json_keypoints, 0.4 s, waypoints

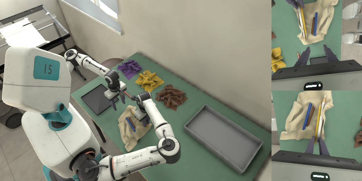R 447 -122 60, 0 0 -100, 100 -2 0, 19. L 397 71 117, 0 0 -100, -100 -1 0, 61. Base. Camera 82 -532 1025, 40 52 -76, 74 -67 -7
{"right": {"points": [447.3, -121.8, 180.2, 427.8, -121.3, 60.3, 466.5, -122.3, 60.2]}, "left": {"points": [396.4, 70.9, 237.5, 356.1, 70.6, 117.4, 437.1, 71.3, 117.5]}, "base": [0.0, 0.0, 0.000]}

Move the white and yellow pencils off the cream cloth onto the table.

{"right": {"points": [469.3, -143.7, 184.4, 452.2, -143.4, 64.4, 486.5, -144.0, 64.4]}, "left": {"points": [396.0, 70.6, 237.5, 356.0, 70.8, 117.4, 437.0, 71.0, 117.7]}, "base": [0.1, 0.0, -0.001]}
